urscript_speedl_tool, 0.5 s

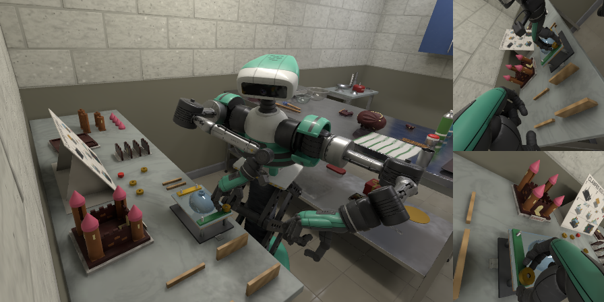R 42 569 711, -1 100 0, -100 -1 -6, 34, tips 15 23 124, 24 73 125, 6 72 125, -10 40 66, -21 39 59. L 197 471 441, -35 91 -23, 80 16 -57, 16, tips 17 -26 107, 17 -69 108, 6 -44 74, -10 -40 66, -21 -39 60. Base. Camera 658, 3 45 89, 100 -7 0

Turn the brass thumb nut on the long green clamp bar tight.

speedl(in_tool([-0.006, 0.000, 0.002, -0.01, 0.00, -1.40]), a=5) # right
rq_move(157) # right
set_thumb([0.000, -0.018, 0.003]) # right
set_index([0.000, 0.006, 0.001]) # right
set_middle([0.000, 0.007, 0.003]) # right
set_ring([0.000, 0.000, 0.005]) # right
set_little([0.000, 0.000, 0.003]) # right
speedl(in_tool([0.000, 0.000, 0.000, 0.00, 0.00, 0.00]), a=5) # left
rq_move(214) # left
set_thumb([0.000, 0.000, 0.000]) # left
set_index([0.000, 0.000, 0.000]) # left
set_middle([0.000, 0.000, 0.000]) # left
set_ring([0.000, 0.000, 0.000]) # left
set_little([0.000, 0.000, 0.000]) # left
set_base([0.000, 0.000, 0.000])
